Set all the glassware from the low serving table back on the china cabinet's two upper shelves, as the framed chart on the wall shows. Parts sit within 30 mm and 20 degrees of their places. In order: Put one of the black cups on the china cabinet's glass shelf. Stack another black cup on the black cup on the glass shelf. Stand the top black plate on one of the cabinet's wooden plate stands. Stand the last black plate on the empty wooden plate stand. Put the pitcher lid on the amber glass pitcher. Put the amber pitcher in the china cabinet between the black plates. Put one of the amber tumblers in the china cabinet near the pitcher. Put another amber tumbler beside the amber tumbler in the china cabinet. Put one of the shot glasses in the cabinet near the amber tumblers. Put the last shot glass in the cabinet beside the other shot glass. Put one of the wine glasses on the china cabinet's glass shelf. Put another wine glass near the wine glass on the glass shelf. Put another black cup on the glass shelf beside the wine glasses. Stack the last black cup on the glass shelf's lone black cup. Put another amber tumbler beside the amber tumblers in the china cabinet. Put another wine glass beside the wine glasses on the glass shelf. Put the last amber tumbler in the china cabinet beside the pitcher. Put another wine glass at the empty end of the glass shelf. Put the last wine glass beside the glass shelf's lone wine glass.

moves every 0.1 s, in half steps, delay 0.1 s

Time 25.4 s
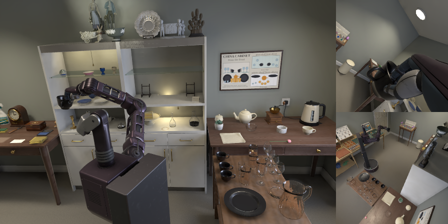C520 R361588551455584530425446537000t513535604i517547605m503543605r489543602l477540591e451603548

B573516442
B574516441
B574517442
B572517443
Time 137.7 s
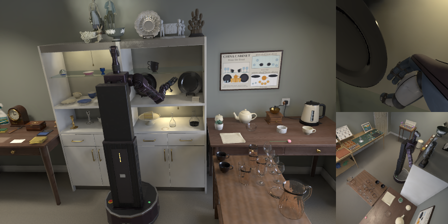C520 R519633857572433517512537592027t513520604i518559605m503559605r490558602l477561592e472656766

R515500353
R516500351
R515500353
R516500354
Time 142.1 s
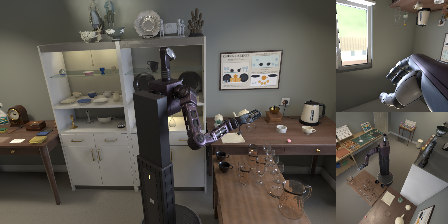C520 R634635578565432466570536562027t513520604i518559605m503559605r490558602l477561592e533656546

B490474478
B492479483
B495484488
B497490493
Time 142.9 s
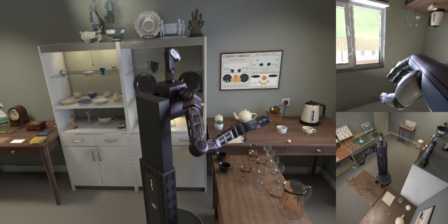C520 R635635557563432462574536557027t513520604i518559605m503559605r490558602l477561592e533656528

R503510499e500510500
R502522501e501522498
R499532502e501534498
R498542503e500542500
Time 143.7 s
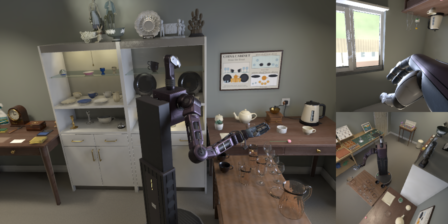C520 R635648557563432461574536557027t513520604i518559605m503559605r490558602l477561592e532668529

R499540502e501542498
R499542502e501542498
R501540503e501542498
R501544503e502544501
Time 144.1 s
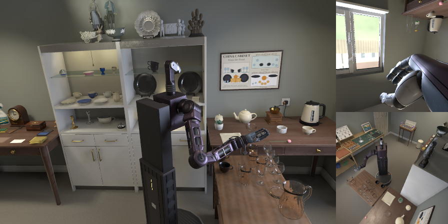C520 R635657556563432461574536557027t513520604i518559605m503559605r490558602l477561592e532677529

R500542504e501544498
R498544503e501544498
R499544502e500546500
R501546503e500546500
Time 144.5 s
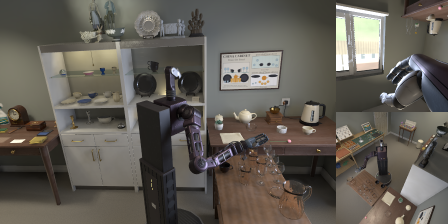C520 R635666557563432461574536557027t513520604i518559605m503559605r490558602l477561592e532685529

R501544503e500546500
R501542503e501544498
R499544502e500544500
R499542502e500542500
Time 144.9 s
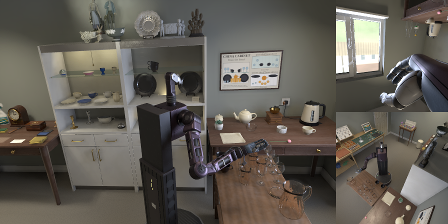C520 R636675557563432462574536557027t513520604i518559605m503559605r490558602l477561592e532695529

R498542503e500542500
R500542504e501544498
R501538503e502542497
R501532503e504538493
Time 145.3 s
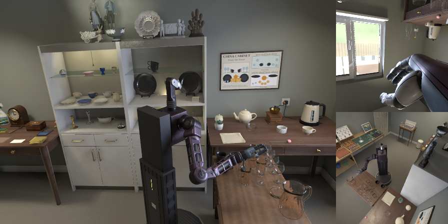C520 R635684557563432461574536557027t513520604i518559605m503559605r490558602l477561592e532703529

R499520502e504526493
hold
hold
hold
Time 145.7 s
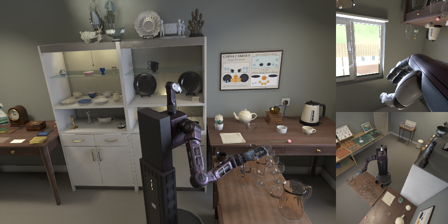C520 R636687556563432461574536557027t513520604i518559605m503559605r490558602l477561592e533709528

hold
R501502503
hold
R507508504505498503500r500501500
R518520508516498509500
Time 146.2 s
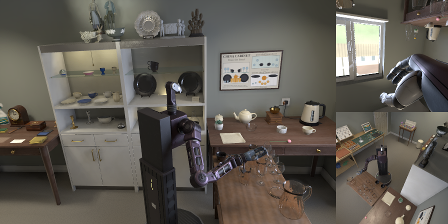C520 R636687557563433461574536557027t513520604i518559605m503559605r490558602l477561592e533709528

R535538511529496517500t500499500i500501500m500501500r500502500l500501500
R551554516541492524500
R561568519551492532500t500498500i500502500m500502500r500502500l500502500
R565574524556494535500
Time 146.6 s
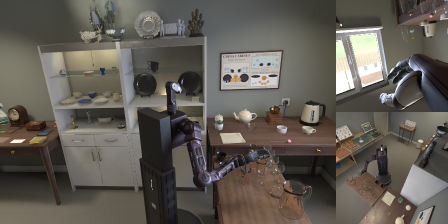C520 R644696558572451451567531567028t513519604i518560605m503560605r490560602l477562592e538710531

R563574528558496539500t500498500i500502500m500502500r500502500l500502500
R562574529557496541500
R554572530557500541500t500498500i500502500m500502500r500502500l500502500
R550568529556502542500
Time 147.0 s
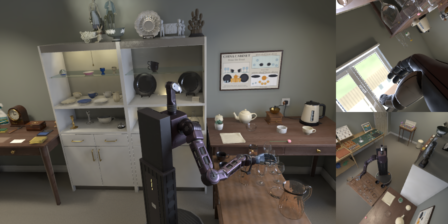C520 R657712563581492441559519579032t513517604i518562605m503562605r490562602l477564592e550711534

R544564528556506542500t500497500i500502500m500502500r500502500l500502500
R539556525554508543500t500498500
R533550522555514544500t500498500i500502500m500502500r500502500l500502500
R530540520554516543500
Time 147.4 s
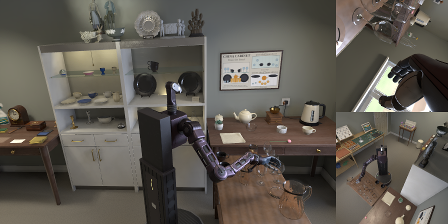C520 R665727568573537443559506580036t513515604i518564605m503564605r490564602l477566592e562708538

R523530516552520542500t500498500i500502500m500502500l500502500
R519520511550522541500
R514512508552526542500
R512500503551528539500
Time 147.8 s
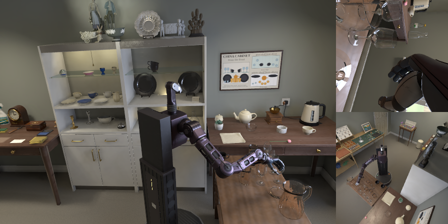C520 R669734571549574454570497571040t512513604i518565605m503566606r490565602l477568592e573704542

R512490500549532538500
R509480496549534536500
R508470495550534534500
R506464490549536531500
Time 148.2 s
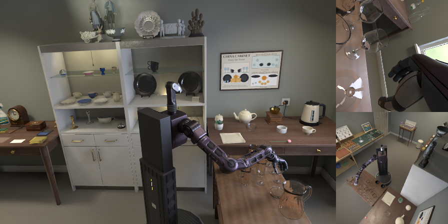C520 R671732571518595476585497552040t512513604i518566605m503566606r490565602l477568592e580701547

R506490490540532526500
R502542492527522518500
R498576499514510508500
R497572501
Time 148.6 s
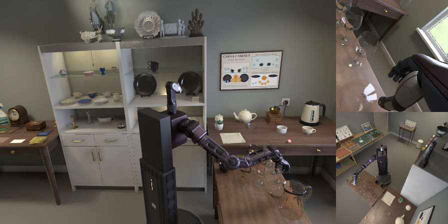C520 R671735570500600499594501535040t512513604i518566605m503566606r490565602l477568592e585698551

R499548502
R497522501
hold
hold
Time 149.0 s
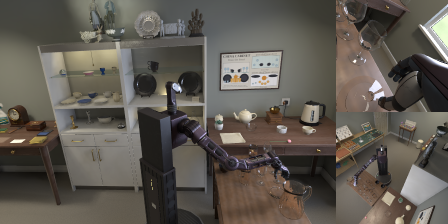C520 R671743570500600500594500534040t512513604i518566605m503566606r490565602l477568592e584701553

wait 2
R500500500
R501502498
hold
R500498500
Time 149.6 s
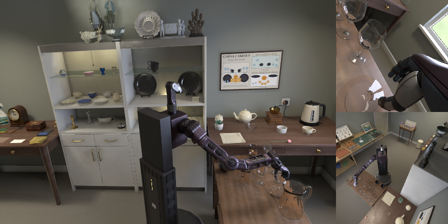C520 R671744570500600500594500534040t512513604i518566605m503566606r490565602l477568592e584701553

hold
R499498502
hold
R499508502
R496528502
R495550504
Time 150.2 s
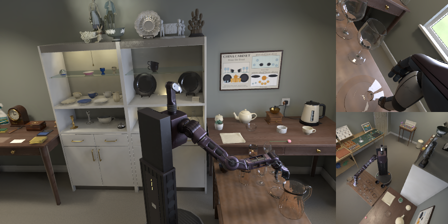C520 R672745570500600500594500534040t512513604i518566605m503566606r490565602l477568592e584701554

R495568504
R496572502
R496564502
R496554502t500505500i500495500m500494500r500495500l500497500
